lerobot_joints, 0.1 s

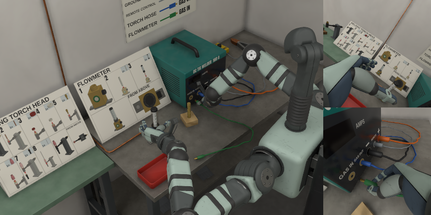R joints 118 5 33 97 62 11 116, 591 -213 62, 73 11 -68, -14 -94 -30, 4, tips 14 27 105, 13 49 106, 5 38 53, -8 36 47. L joints 148 84 46 139 30 26 22, 491 202 296, 51 -83 -23, -83 -54 13, 81, tips 13 10 103, 18 -89 104, 3 -89 105, -11 -90 102. Torso joints 723. Base. Camera -298 1012 1322, 52 -56 -65, -76 -65 -6
{"right_j1.pos": 117.8, "right_j2.pos": 5.2, "right_j3.pos": 33.1, "right_j4.pos": 96.5, "right_j5.pos": 62.3, "right_j6.pos": 11.3, "right_j7.pos": 115.7, "right_grip.pos": 5, "right_thumb_x.pos": 14.3, "right_thumb_y.pos": 26.6, "right_thumb_z.pos": 104.6, "right_index_x.pos": 13.1, "right_index_y.pos": 49.2, "right_index_z.pos": 105.8, "right_middle_x.pos": 5.4, "right_middle_y.pos": 37.9, "right_middle_z.pos": 53.0, "right_ring_x.pos": -8.4, "right_ring_y.pos": 36.4, "right_ring_z.pos": 46.9, "left_j1.pos": 148.5, "left_j2.pos": 83.6, "left_j3.pos": 45.7, "left_j4.pos": 138.8, "left_j5.pos": 29.7, "left_j6.pos": 25.6, "left_j7.pos": 21.7, "left_grip.pos": 100, "left_thumb_x.pos": 12.6, "left_thumb_y.pos": 10.3, "left_thumb_z.pos": 103.3, "left_index_x.pos": 17.8, "left_index_y.pos": -89.0, "left_index_z.pos": 104.3, "left_middle_x.pos": 3.4, "left_middle_y.pos": -89.5, "left_middle_z.pos": 105.3, "left_ring_x.pos": -10.6, "left_ring_y.pos": -90.1, "left_ring_z.pos": 102.1, "t1.pos": 723.2, "forward.pos": 0.0, "left.pos": 0.0, "turn_left.pos": 0.0}

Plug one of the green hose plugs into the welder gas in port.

{"right_j1.pos": 117.5, "right_j2.pos": 5.2, "right_j3.pos": 32.8, "right_j4.pos": 94.9, "right_j5.pos": 61.7, "right_j6.pos": 10.8, "right_j7.pos": 114.4, "right_grip.pos": 0, "right_thumb_x.pos": 15.3, "right_thumb_y.pos": 35.2, "right_thumb_z.pos": 102.4, "right_index_x.pos": 14.1, "right_index_y.pos": 40.4, "right_index_z.pos": 102.8, "right_middle_x.pos": 5.4, "right_middle_y.pos": 37.6, "right_middle_z.pos": 53.3, "right_ring_x.pos": -8.3, "right_ring_y.pos": 35.9, "right_ring_z.pos": 47.4, "left_j1.pos": 148.4, "left_j2.pos": 83.5, "left_j3.pos": 45.7, "left_j4.pos": 138.8, "left_j5.pos": 29.6, "left_j6.pos": 25.5, "left_j7.pos": 21.6, "left_grip.pos": 100, "left_thumb_x.pos": 12.6, "left_thumb_y.pos": 10.3, "left_thumb_z.pos": 103.3, "left_index_x.pos": 17.8, "left_index_y.pos": -89.0, "left_index_z.pos": 104.3, "left_middle_x.pos": 3.4, "left_middle_y.pos": -89.5, "left_middle_z.pos": 105.3, "left_ring_x.pos": -10.6, "left_ring_y.pos": -90.1, "left_ring_z.pos": 102.1, "t1.pos": 723.2, "forward.pos": -0.1, "left.pos": 0.0, "turn_left.pos": 0.0}
